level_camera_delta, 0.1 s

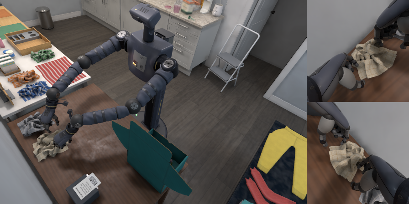R -528 1008 699, 9 100 -3, -37 0 -93, 31, tips 15 16 124, 15 80 125, 6 44 74, -10 40 66, -21 39 60. L -428 1007 589, -5 100 7, 85 0 52, 32, tips 15 -16 125, 15 -81 125, 6 -44 74, -10 -40 67, -21 -39 59. Base. Camera 1057, 8 71 70, 99 -11 0

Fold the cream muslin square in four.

R500499500499504500484t501517497i501483497m500500498r500500498l500500498 L500500496500500500496t500498500i500505500m500500500r500500500l500500500
